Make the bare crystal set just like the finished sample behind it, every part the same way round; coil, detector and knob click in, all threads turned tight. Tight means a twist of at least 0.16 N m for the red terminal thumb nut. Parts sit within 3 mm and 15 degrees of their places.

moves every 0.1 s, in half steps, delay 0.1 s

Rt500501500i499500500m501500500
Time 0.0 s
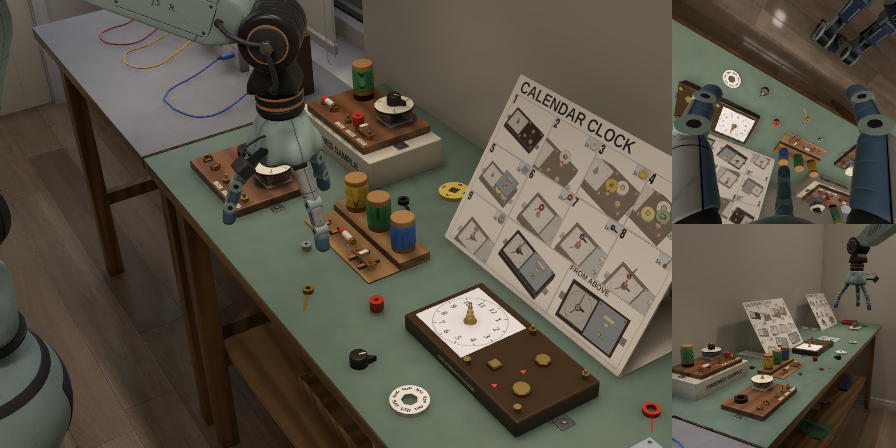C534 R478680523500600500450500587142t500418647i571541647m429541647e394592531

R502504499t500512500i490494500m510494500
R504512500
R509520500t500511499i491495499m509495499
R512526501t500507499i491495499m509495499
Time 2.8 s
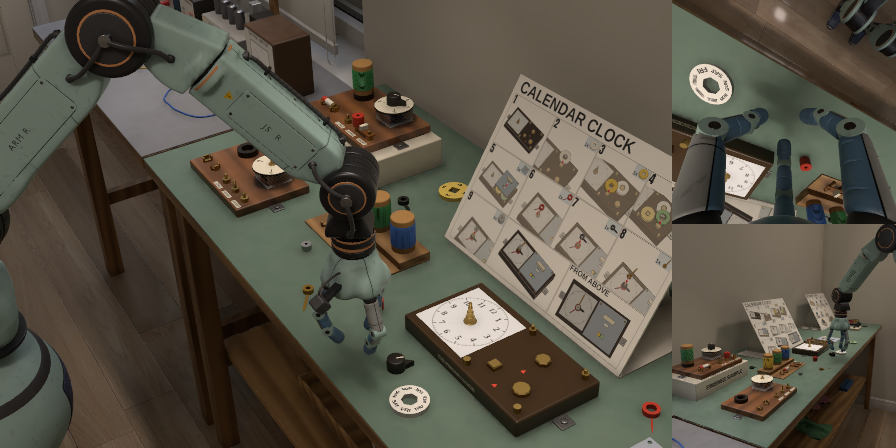C534 R497733523500600500453500588041t500471647i525515647m475515647e430614529

hold
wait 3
R516500496500498500500
R534500491500492500500
R551502486500480500500
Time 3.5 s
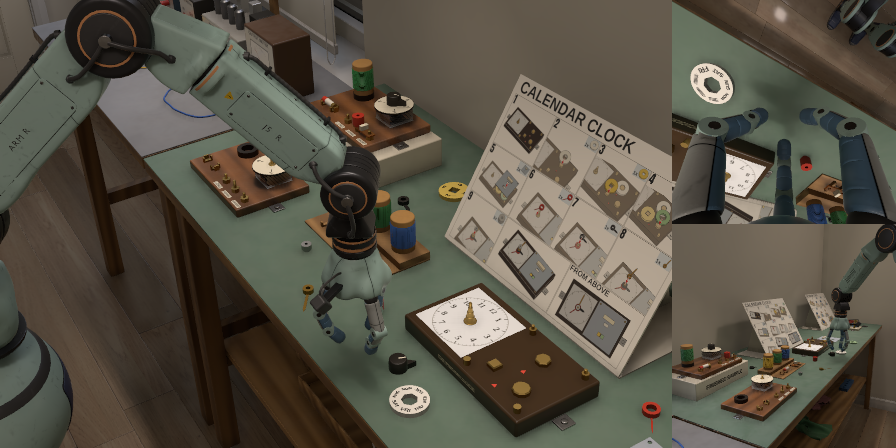C534 R498733523500600500453500588042t500471647i525515646m475515647e431615529

R558504485500474500500
R548508488499480498500
R532512492499490498500
R514510497
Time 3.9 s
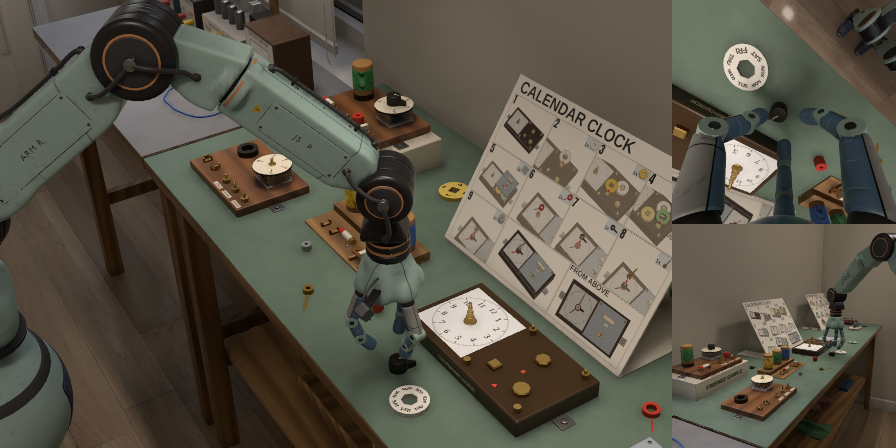C534 R509734520500600500440500580042t500471647i525515646m475515647e437622527

hold
hold
hold
hold
hold
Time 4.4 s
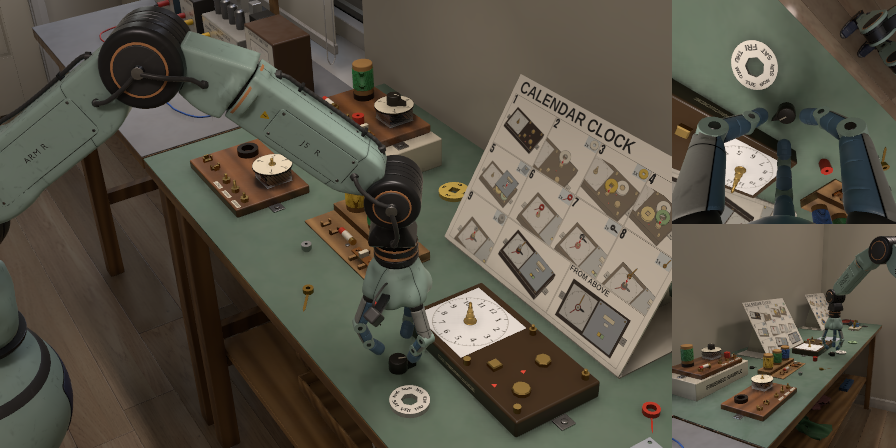C534 R511735520500600500439500579042t500471647i525515646m475515647e439623527

hold
R498508501
R498520501
R498526501
R498528501
R500524500
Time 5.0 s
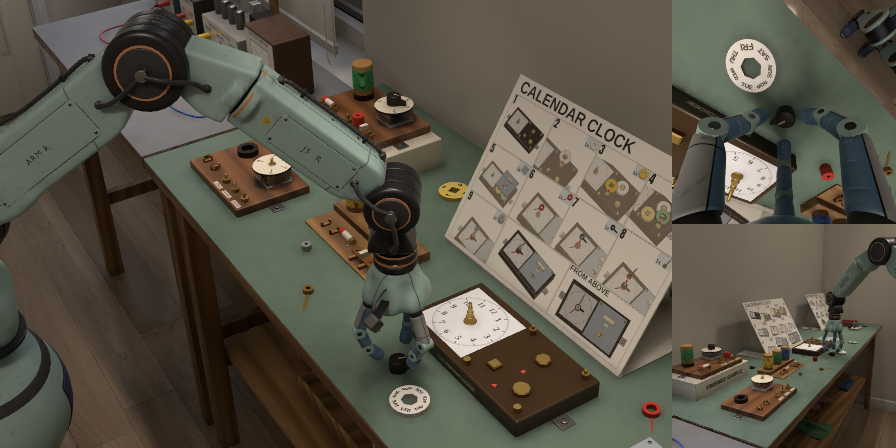C534 R511738520500600500439500579042t500471647i525515646m475515647e440625527

R500516500
R500508500
hold
hold
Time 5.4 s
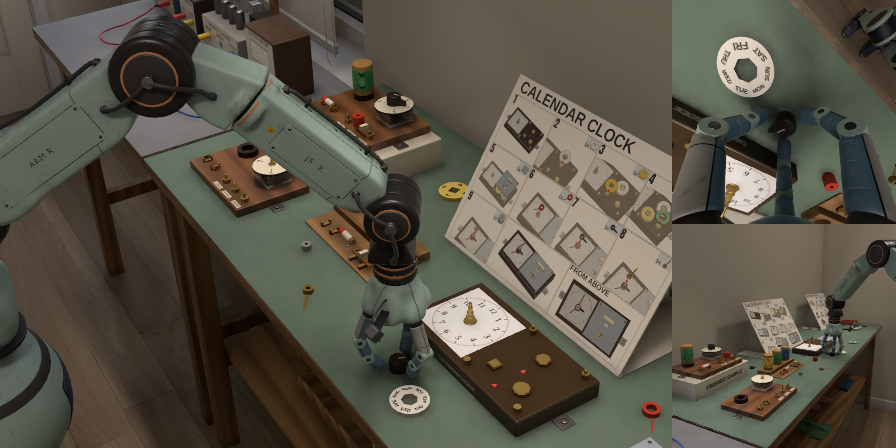C534 R511742520500600500439500579042t500471647i525515646m475515647e441627527

hold
Rt500506500i496497500m505497500
hold
Rt500506500m505497500
Rt500506500i496498500m505497500
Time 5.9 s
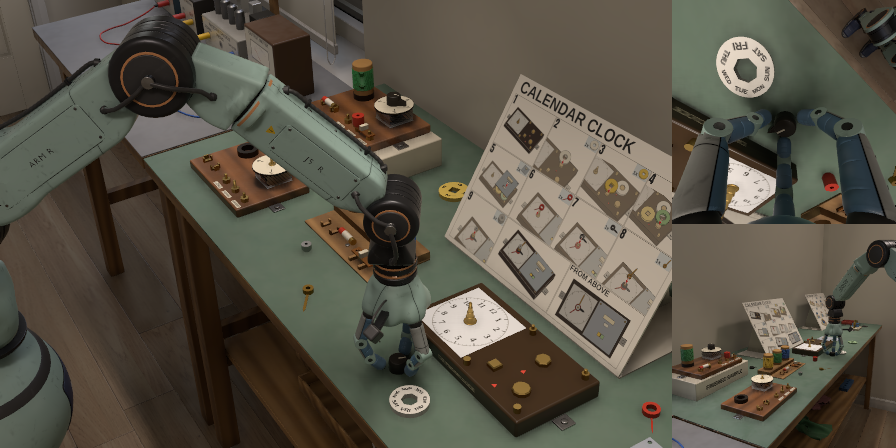C534 R511742520500600500439500579033t500476647i522512647m479512647e441627527

Rt500506500i496498500m505497500
Rt500506500i496498500m505497500
Rt500506500i496498500m505497500
Rt500503498i496498498m505497497
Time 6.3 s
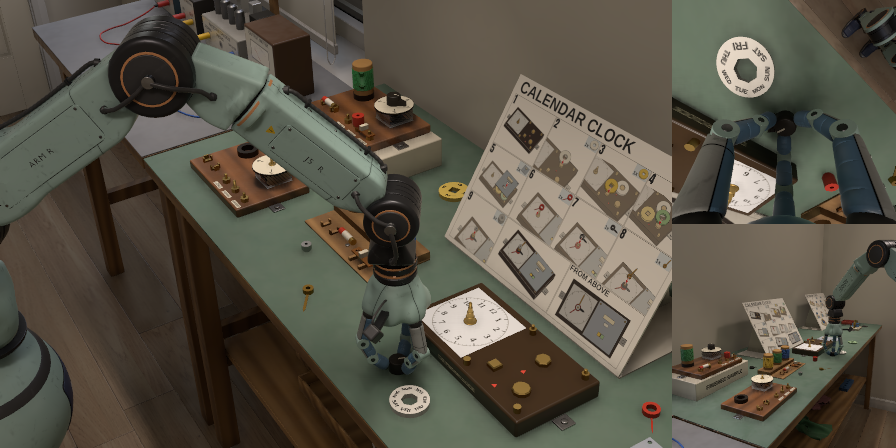C534 R511742520500600500439500579023t500482647i519511647m483510648e441627527

Rt500509495i489493494m512493493
Rt500515492i481489489m519489488
R500490500t500516491i480488488m520488487
R500470500t500516492i480489489m520488488
R496446509
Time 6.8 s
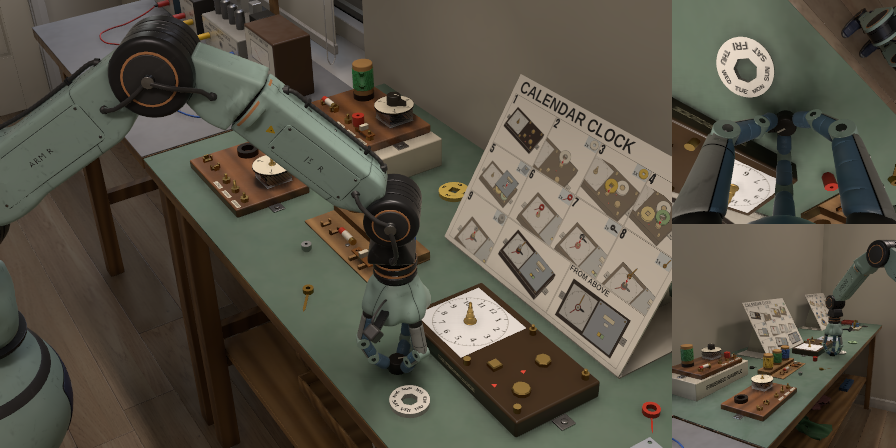C534 R511742520500600500439500579020t500483646i517510646m485509646e441626527

R491420525t500510496i486492493m513492493
R480416552500504500500
R468426576501510502500t500511495i485491492m514491492
R463450595501514502500t500513494i483491491m516491491
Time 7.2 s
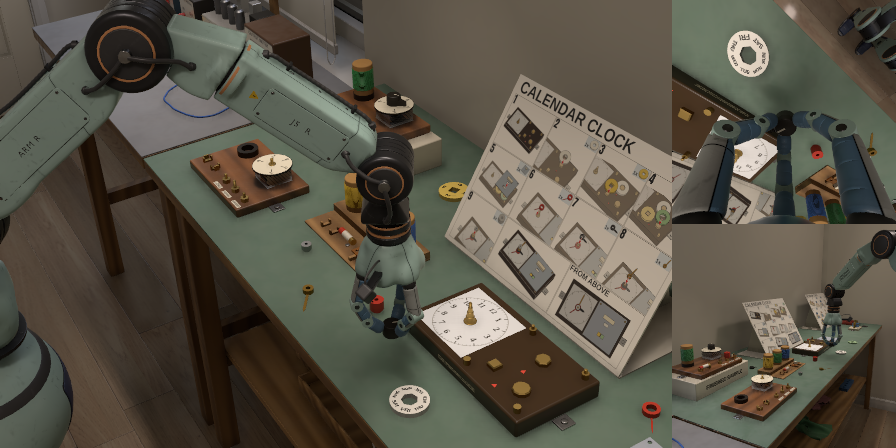C534 R508727526501600500440501580020t500483646i517510646m485509646e434618530

R460472608500518500500t500515492i481490489m518490489
R458488611500520500500t500516492i480489489m519489489
R458496611501520502500t500515492
R457498614501522502500
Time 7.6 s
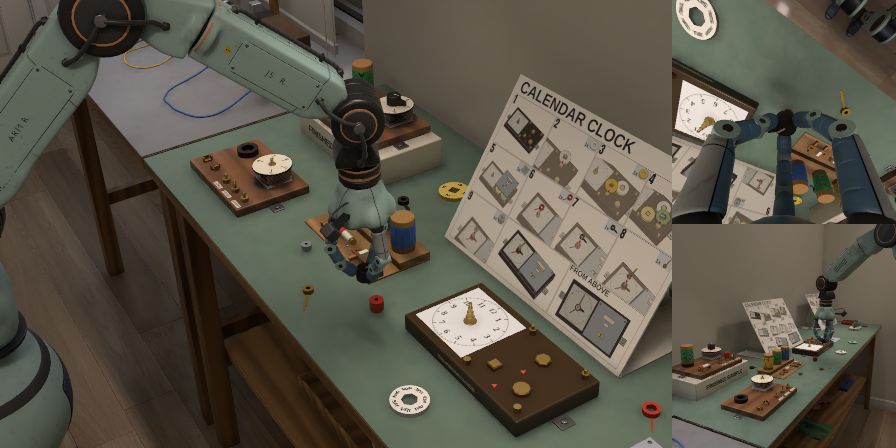C534 R500719548501600499451501587020t500483646i517510646m485509646e425610539

R456500612501524502500
R458500611503524501500
R458500611503524501500
R457500614502524499500
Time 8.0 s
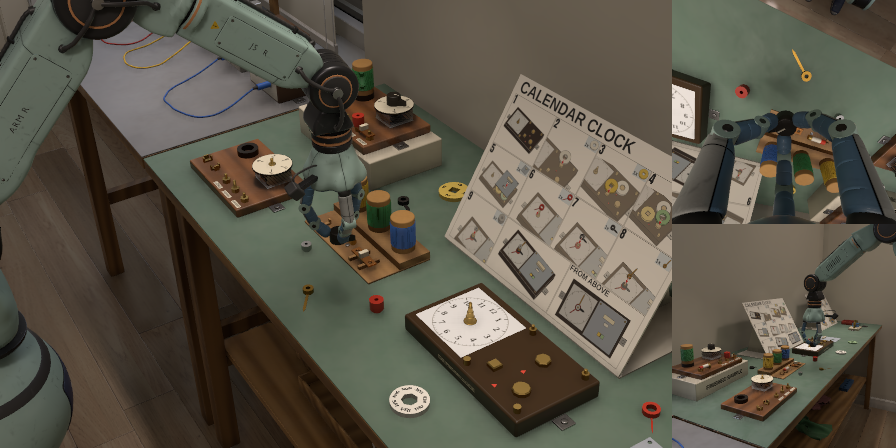C534 R490719572500600499467501594020t500484646i517510646m485509646e420609548

R457500614500524500500
R457502614501522502500
R456502612503522501500
R458500611503520501500
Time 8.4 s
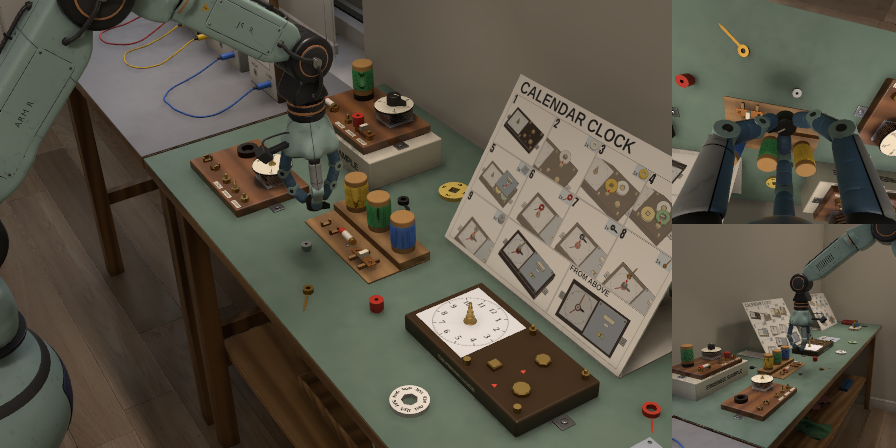C534 R480719597500600499484501599020t500484646i517510646m485509646e417610557

R457500614503518501500
R458500611502516499500
R458500611500512500500t500512494i483490491m516491491
R458502611501506502500t500514493i481489489m518490490
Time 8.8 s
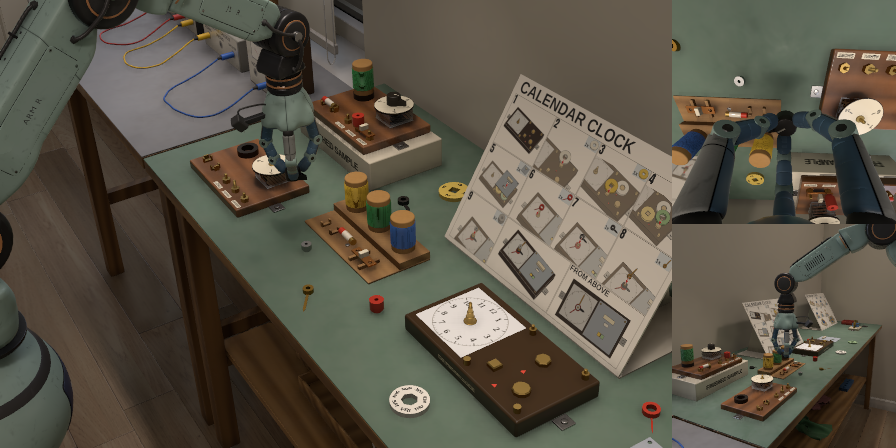C534 R470719622500600500498500600020t500484646i517510646m485509646e415614568

R460506608t500515493m519490489
R466510589
R478516560502500499500
R488514532t500512494i483490490m516491491
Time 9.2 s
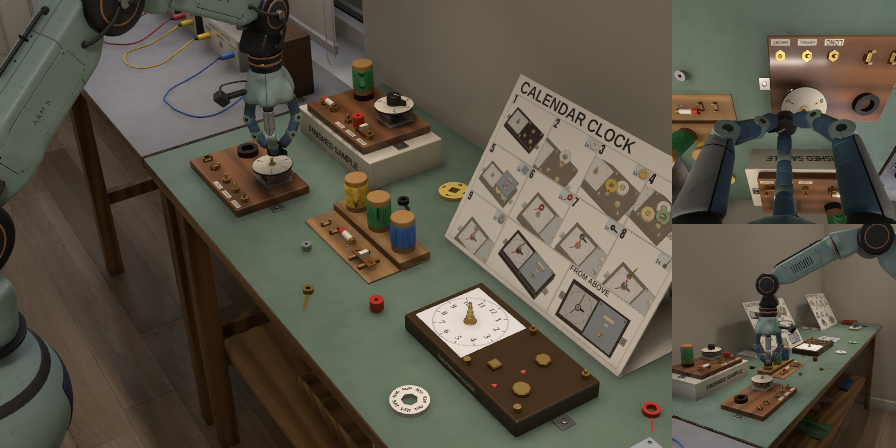C534 R461720644500600499501501600020t500484646i517510646m485509646e413622580

R495506512t500510495i486492492m513492493
R499500503
hold
Ri486492493m513493493
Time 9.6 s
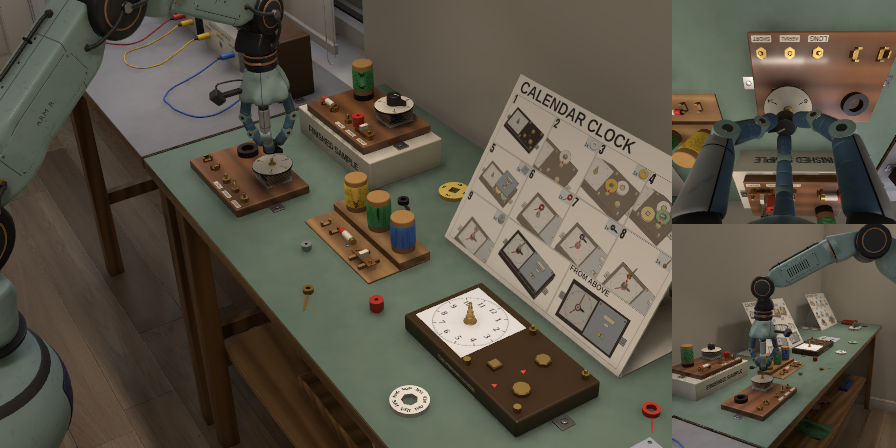C534 R459722648500600500501500600020t500483646i517510646m485509646e413625582

hold
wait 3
R499508503500502500500
R500514504500504500500
R500516504500504500500
